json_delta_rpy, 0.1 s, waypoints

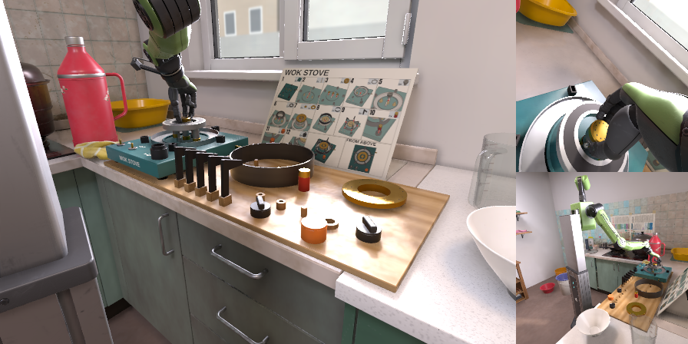R 520 -460 931, 0 -1 -100, 67 -74 0, 39, tips 14 18 124, 24 72 125, 6 73 125, -11 43 56. Base. Camera -389 -131 1097, 78 -52 -35, -56 -83 -2

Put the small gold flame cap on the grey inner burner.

{"arm": {"position": {"x": 0.0, "y": -0.2, "z": 4.8}, "rotation": {"roll": -0.3, "pitch": 0.1, "yaw": -0.2}, "grip": 0.47, "thumb": {"thumb_x": 1.0, "thumb_y": -2.0, "thumb_z": 0.0}, "index": {"index_x": -0.1, "index_y": 3.8, "index_z": 0.0}, "middle": {"middle_x": 0.0, "middle_y": 3.7, "middle_z": 0.0}, "ring": {"ring_x": 0.0, "ring_y": -1.0, "ring_z": 5.0}}}
